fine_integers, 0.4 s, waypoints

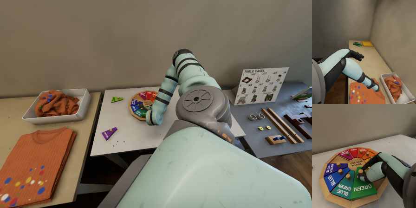R 327 -372 73, 68 3 -74, -6 -99 -10, 3, tips 13 28 105, 13 50 105, 6 37 56. L 464 239 559, 59 -52 -61, -63 -77 5, 81, tips 13 10 103, 18 -89 104, 3 -89 105. Base. Head -54 50. Camera 60 -63 634, 34 -52 -78, -81 -58 4
32684,-37229,7266,-28616,1412,-11138,309,1301,2785,10456,1319,4997,10546,584,3712,5566,46376,23898,55925,24161,-8276,11518,8060,1272,1026,10333,1784,-8897,10429,340,-8945,10526,0,0,0,-9466,8721

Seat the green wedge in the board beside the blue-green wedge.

33073,-37259,6064,-28451,701,-10927,0,1384,3477,10278,1417,4334,10353,578,3708,5550,46423,23920,55913,24164,-8273,11519,8060,1270,1025,10334,1784,-8896,10429,339,-8945,10527,8,3,3,-9442,8715
